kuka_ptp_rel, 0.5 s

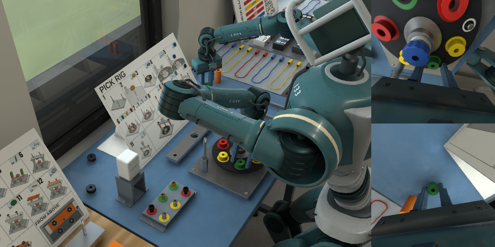R joints 90 33 -110 59 -79 73 -126, 590 -280 831, 0 0 -100, 49 87 0, 26. L joints 97 6 -112 122 -86 86 24, 257 54 854, -1 34 -94, -100 -1 0, 40. Torso joints 355. Base. Camera -139 934 1780, 44 -64 -63, -83 -56 -1

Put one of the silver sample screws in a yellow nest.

R: PTP_REL {A1 8.67, A2 2.70, A3 -0.94, A4 10.47, A5 1.78, A6 4.86, A7 6.75}
R: GRIP(14.3)
L: PTP_REL {A1 5.95, A2 11.90, A3 3.46, A4 9.85, A5 -1.29, A6 1.20, A7 -17.70}
L: GRIP(28.8)
SET_torso({t1 -2.2})
